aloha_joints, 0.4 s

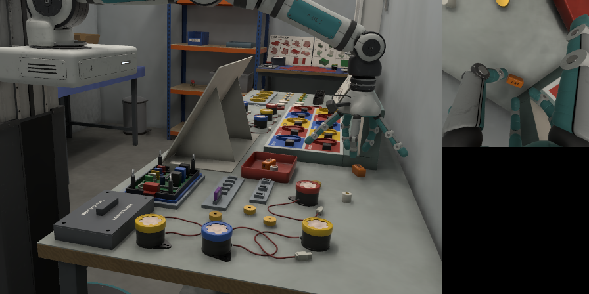R joints -12 75 39 1 65 -70, 786 157 875, 1 2 -100, 15 99 2, 55, tips 0 -36 146, 112 -37 130, 21 28 146, -21 28 147, -113 -37 129. Torso joints 734. Base. Camera 718 -952 1168, -24 93 -28, 97 26 4
[-0.206, 1.308, 0.677, 0.019, 1.140, -1.225, 0.34, 0.000, -0.036, 0.146, 0.112, -0.037, 0.130, 0.021, 0.028, 0.146, -0.021, 0.028, 0.147, -0.113, -0.037, 0.129, 0.734, 0.000, 0.000, 0.000]

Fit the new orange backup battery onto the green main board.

[-0.198, 1.349, 0.676, 0.102, 1.016, -1.283, 0.35, 0.000, -0.036, 0.146, 0.112, -0.036, 0.130, 0.021, 0.029, 0.146, -0.021, 0.029, 0.147, -0.113, -0.037, 0.129, 0.734, 0.000, 0.000, 0.000]
